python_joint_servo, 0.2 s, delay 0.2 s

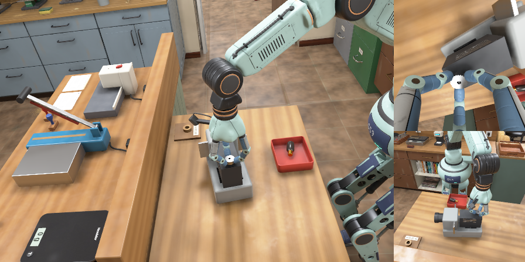R joints -21 40 65 -4 66 166, 568 213 954, 1 0 -100, -81 -58 0, 22, tips 0 -20 145, 16 8 146, -16 9 145. Torso joints 245. Base. Camera 603 901 1594, 5 -79 -61, -99 4 -13
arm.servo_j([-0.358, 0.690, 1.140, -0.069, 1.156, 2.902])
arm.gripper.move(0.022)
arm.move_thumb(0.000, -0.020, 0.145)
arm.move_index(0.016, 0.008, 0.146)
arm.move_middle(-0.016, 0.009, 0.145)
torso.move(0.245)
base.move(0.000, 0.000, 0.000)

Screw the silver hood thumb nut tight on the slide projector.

arm.servo_j([-0.359, 0.687, 1.144, -0.067, 1.153, 2.483])
arm.gripper.move(0.029)
arm.move_thumb(0.000, -0.023, 0.145)
arm.move_index(0.019, 0.010, 0.146)
arm.move_middle(-0.019, 0.011, 0.145)
